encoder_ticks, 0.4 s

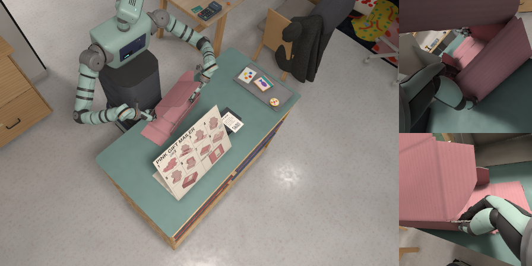R joints 32 50 -7 120 107 -88 95, 467 -148 878, -31 81 -50, 90 8 -43, 0, tips 10 35 104, 18 41 105, 3 49 105. L joints 58 43 -26 96 113 -90 -6, 540 101 852, -1 -15 -99, -19 97 -15, 45, tips 13 -19 104, 18 -76 105, 3 -77 105. Torso joints 152. Base. Camera 1184 -609 2239, -29 36 -89, 71 70 5
2414,2618,1970,3412,3264,1051,3126,0,10,35,104,18,41,105,3,49,105,2704,2541,1748,3143,3339,1023,1975,45,13,-19,104,18,-76,105,3,-77,105,152,0,0,2048

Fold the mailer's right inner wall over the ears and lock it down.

2417,2622,1969,3413,3267,1048,3130,0,27,70,80,16,24,95,5,32,95,2692,2549,1750,3147,3340,1021,1967,40,13,-20,104,18,-70,106,3,-75,105,152,0,0,2048
